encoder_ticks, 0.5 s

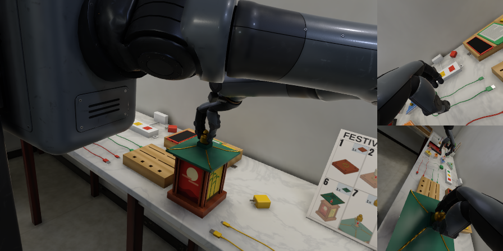R joints 52 81 -70 135 71 -39 6, 451 -112 224, -1 -1 -100, 44 90 -1, 18, tips 15 28 123, 25 64 124, 6 62 124, -13 42 57. L joints 32 97 -60 119 47 -34 60, 539 381 208, -1 0 -100, -100 0 1, 42, tips 16 -17 124, 26 -76 124, 6 -76 124, -13 -40 67. Torso joints 770. Base. Camera -208 -432 537, 81 47 -36, 53 -84 10
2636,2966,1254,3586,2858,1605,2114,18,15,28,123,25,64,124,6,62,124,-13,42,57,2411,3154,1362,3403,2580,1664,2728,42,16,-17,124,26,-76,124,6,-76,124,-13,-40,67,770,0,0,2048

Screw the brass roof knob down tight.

2407,2785,1365,3646,2293,1178,2884,4,22,66,106,23,43,116,6,44,116,-13,41,57,2411,3152,1361,3401,2580,1664,2727,42,16,-17,124,26,-76,124,6,-77,124,-13,-40,67,771,0,0,2048
